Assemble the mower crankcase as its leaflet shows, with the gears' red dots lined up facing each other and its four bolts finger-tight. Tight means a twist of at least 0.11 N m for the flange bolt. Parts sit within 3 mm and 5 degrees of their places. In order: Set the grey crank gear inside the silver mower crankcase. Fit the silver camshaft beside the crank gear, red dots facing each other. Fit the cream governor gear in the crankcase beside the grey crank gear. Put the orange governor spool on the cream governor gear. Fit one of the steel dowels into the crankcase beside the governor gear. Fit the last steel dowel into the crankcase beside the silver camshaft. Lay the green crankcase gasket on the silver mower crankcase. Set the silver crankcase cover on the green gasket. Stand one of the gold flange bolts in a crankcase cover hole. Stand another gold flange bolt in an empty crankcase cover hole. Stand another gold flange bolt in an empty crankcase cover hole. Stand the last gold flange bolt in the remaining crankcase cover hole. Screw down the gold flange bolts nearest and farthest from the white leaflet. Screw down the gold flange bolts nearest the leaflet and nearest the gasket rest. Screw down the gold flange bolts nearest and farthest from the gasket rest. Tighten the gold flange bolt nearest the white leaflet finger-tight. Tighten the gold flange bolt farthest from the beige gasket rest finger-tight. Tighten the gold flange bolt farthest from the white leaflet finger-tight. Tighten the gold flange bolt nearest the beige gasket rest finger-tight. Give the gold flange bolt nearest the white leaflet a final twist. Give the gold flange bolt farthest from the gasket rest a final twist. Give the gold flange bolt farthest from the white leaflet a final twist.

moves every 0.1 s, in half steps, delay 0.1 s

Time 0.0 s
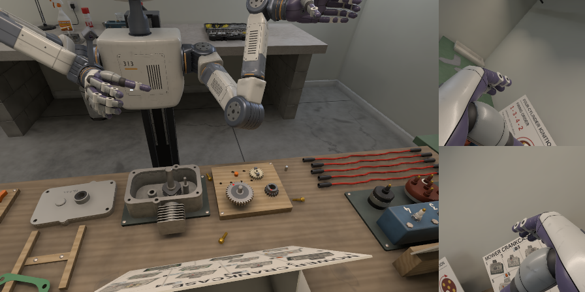C538 R457557368596513476481472406096t515488623i521606624m504606625r487607622l472604602e345521409 L575522416537506407408518465096t515512623i521394624m504394625r487393622l472396602e524593407

hold
R500496500 L500496500
R500486500e500486500 L500486500e500486500
R500472500e500472500 L500472500e500472500
R500458500e500460500 L500458500e500460500
R500448500e499452506 L500448500e502448499
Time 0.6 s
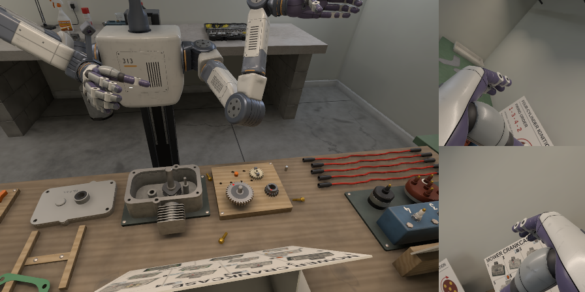C538 R457552367596513476481472406096t515488623i521606624m504606625r487607622l472604602e345517409 L575517415537506407408518465096t515512623i521394624m504394625r487393622l472396602e524588407

R500446500e497450507 L500448500e502446499
R500452500e498454504 L498454501e502454499
R500458500e500458500 L500458500e500458500
R500456500e499456498 L500456500e500456500
R500456500e499456498 L500456500e500456500
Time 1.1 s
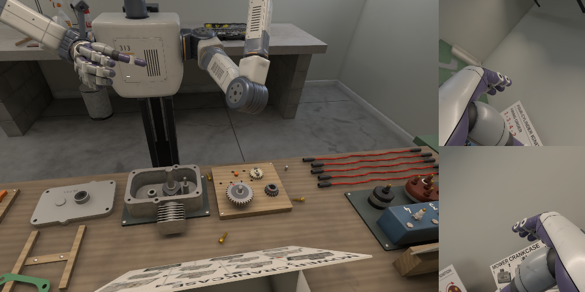C538 R457539367596513476481472406096t515488623i521606624m504606625r487607622l472604602e345505410 L575504415537506407408518465096t515512623i521394624m504394625r487393622l472396602e525575407

R500458500e499456498 L500458500e500458500
R500458500e502458499 L500458500e500458500
R500458500e500456500 L500456500e500456500
R500458500e500456500 L500456500e500456500
R500458500e500456500 L500456500e500456500
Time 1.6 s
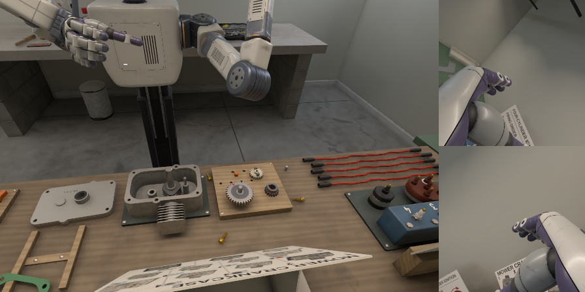C538 R457529367596513476481472406096t515488623i521606624m504606625r487607622l472604602e345494410 L575493415537506407408518465096t515512623i521394624m504394625r487393622l472396602e525564407

R500458500e500458500 L500458500e500458500
R500464500e500462497 L500464500e498464501
R500474500e503468490 L500476500e496476501
hold
hold
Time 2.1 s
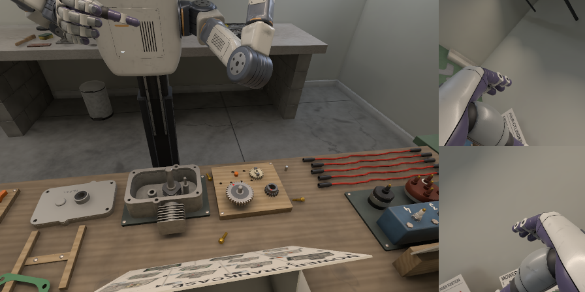C538 R457521368596513476480472406096t515488623i521606624m504606625r487607622l472604602e345485408 L575486416537506407408518465096t515512623i521394624m504394625r487393622l472396602e524557407

hold
hold
hold
hold
B500505500
B500518500
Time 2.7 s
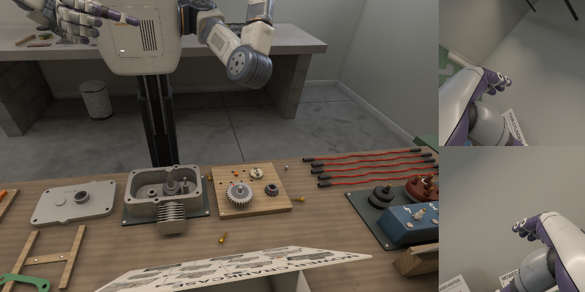C538 R457521368596513476481472406096t515488623i521606624m504606625r487607622l472604602e346485409 L575486416537506407408518465096t515512623i521394624m504394625r487393622l472396602e525557407

B500532500
B500540500
B501535501
B501521501
hold
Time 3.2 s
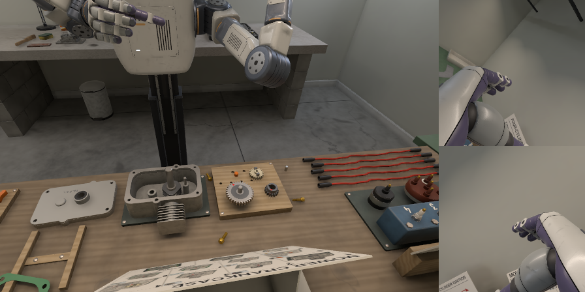C538 R475521371596514476481472406096t515488623i521606624m504606625r487607622l472604602e362485411 L593487419537506407408517465096t515512623i521394624m504394625r487393622l472396602e541557410

hold
hold
hold
hold
hold
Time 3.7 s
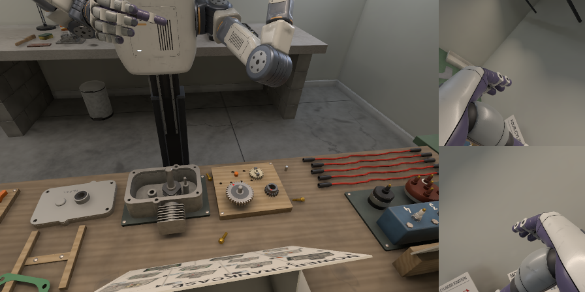C538 R471521370596513476480472406096t515488623i521606624m504606625r487607622l472604602e361485411 L589485418537506407408518465096t515512623i521394624m504394625r487393622l472396602e540557410

hold
hold
hold
hold
hold
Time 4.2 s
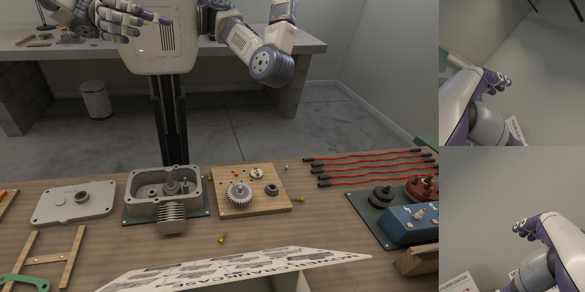C538 R472521370596513476481472406096t515488623i521606624m504606625r487607622l472604602e361485411 L590485418537506407408518465096t515512623i521394624m504394625r487393622l472396602e540557410

Lr500504501
Li501500500m501500500r500524499l501512505
Li502500500m502500500r501558481l505543504
Lr502560455l507563481
Li502500500r502538451l505550456
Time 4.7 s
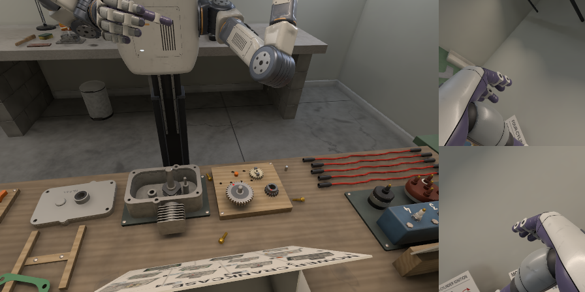C538 R473521370596513476481472406096t515488623i521606624m504606625r487607622l472604602e361485411 L591486418537506407408518465096t515512623i522395624m505394625r487437613l475425609e540557410

Ll503523458
Lr501501488l501502477
Lr501500497l500499491
L495510496503502500500t500492501i500511501m500508500r501500495l500499495
L486544483515510504500t500488501i500515501m500512500
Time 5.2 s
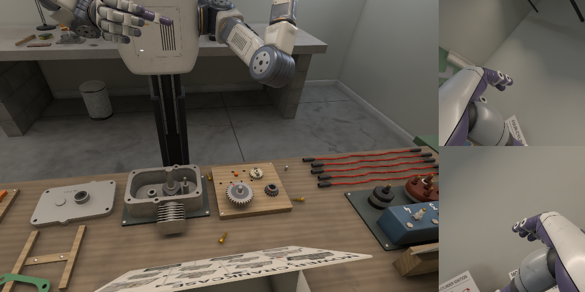C538 R473521370596513476481472406096t515488623i521606624m504606625r487607622l472604602e361485411 L591486418537506407408518465096t515512623i524395624m506394625r490460570l479462561e540557410

L478578472527516508500t500487501i500513500m500512500
L473594465533520509500t500488500i500511500m500512500
L471594466535520508500t500487500i500511500m500512500
L473590468536518506500t500489500i500506500m500512500
L474584470536516506500t500495500i500505500m500505500e459530494
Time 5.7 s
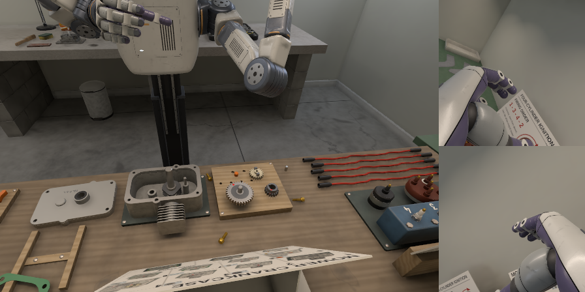C538 R473521370596513476481472406096t515488623i521606624m504606625r487607622l472604602e361485411 L584507411522531407403519483061t515492624i524417625m506414625r490460566l478461559e536569412

L477578470537514504500i500501500e436514482
L477572470537514501500t501489499i499507499m500505499r500499499l501500499e433510481
L478568472540510498500t500499500i500501500m500501500r500499500l501500500e448520492
L480562475539508497500t499500500m501501500e460526502
L483562475540506494500t499504500l500500501e468534510
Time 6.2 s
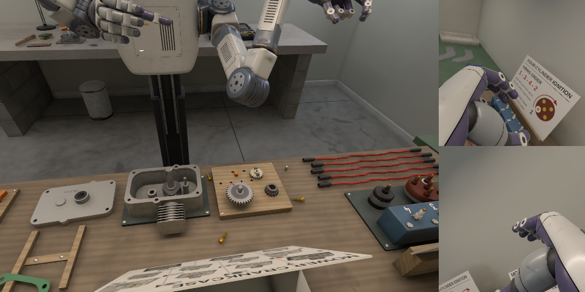C538 R473521370596513476481472406096t515488623i521606624m504606625r487607622l472604602e361485411 L578527404512560421402520500048t516484624i523422625m506420625r491460566l479461559e522574409

L484560477540506494500e475540513
L483560475540506494500e480544517
L480560475538508495500
L479566473535510498500
L479572473530512498500e484558536
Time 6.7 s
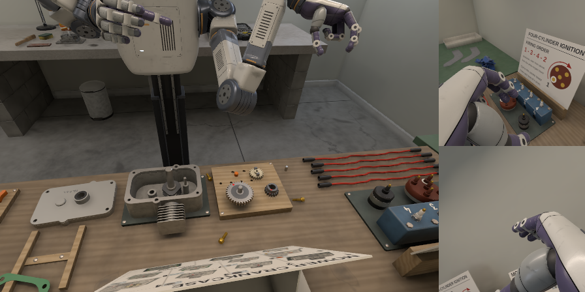C538 R473521370596513476481472406096t515488623i521606624m504606625r487607622l472604602e361485411 L573543399512582444404523514052t515487624i524420625m507419625r491459566l479461560e516586414

L478580472526514502500e488566545
L477588470520516503500e496572557
L475596468515518507500e497576566
L475602468511520509500e498576574
L474606467510520510500e493572581
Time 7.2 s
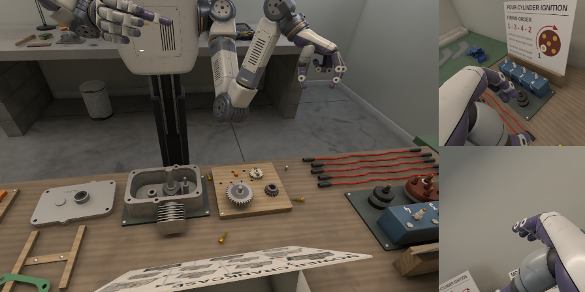C538 R473521370596513476481472406096t515488623i521606624m504606625r487607622l472604602e361485411 L567566392503592460406517531052t515487624i524420625m507419625r491459566l479461560e514604429

L474610467509520509500e493566583
L473610468512520506500e482554576
L471610466517522503500e495548579
L470608465520520498500e523540584
L470612465523518494500e553534590
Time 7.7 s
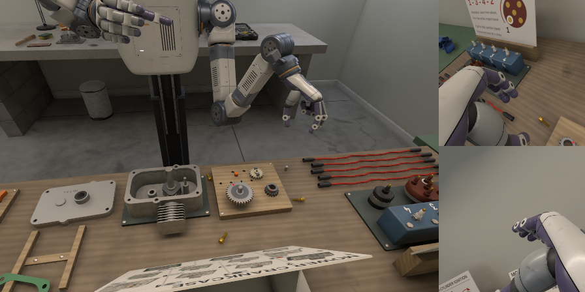C538 R473521370596513476481472406096t515488623i521606624m504606625r487607622l472604602e361485411 L559594384492596472413507548052t515487624i524420625m507419625r491459566l479461560e514618449

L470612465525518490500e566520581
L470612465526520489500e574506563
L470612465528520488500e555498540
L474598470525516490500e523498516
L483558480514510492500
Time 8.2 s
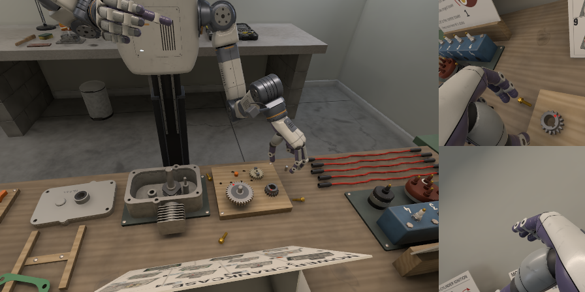C538 R473521370596513476481472406096t515488623i521606624m504606625r487607622l472604602e361485411 L552622376498600496422501563052t515487624i524420625m507419625r491459566l479461560e528620463

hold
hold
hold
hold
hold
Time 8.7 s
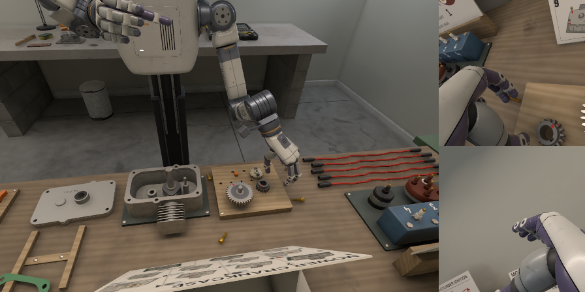C538 R473521370596513476481472406096t515488623i521606624m504606625r487607622l472604602e361485411 L551627375500600500424500565052t515487624i524420625m507419625r491459566l479461560e527620463

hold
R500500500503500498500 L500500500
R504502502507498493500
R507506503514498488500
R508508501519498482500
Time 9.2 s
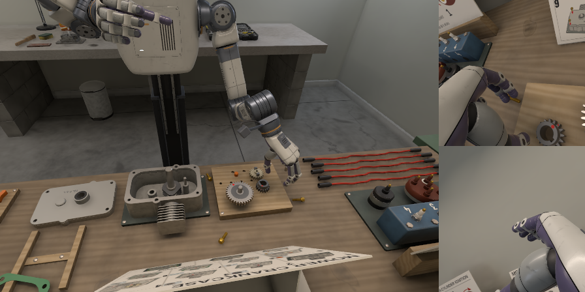C538 R473521370597512477481475405096t515488623i521606624m504606625r487607622l472604602e361486410 L551627374500600500424500565052t515487624i524420625m507419625r491459566l479461560e527620463

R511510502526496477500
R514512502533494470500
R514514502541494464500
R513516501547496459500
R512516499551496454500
